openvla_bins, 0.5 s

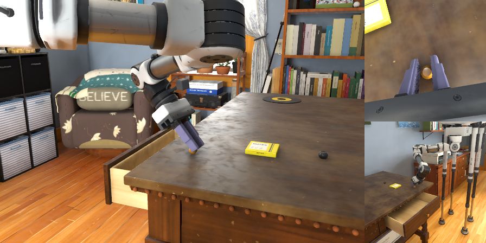R 34 58 819, 57 81 -13, -51 23 -83, 19. Camera 285, 0 -97 -25

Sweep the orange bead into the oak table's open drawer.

75 121 157 128 128 129 44
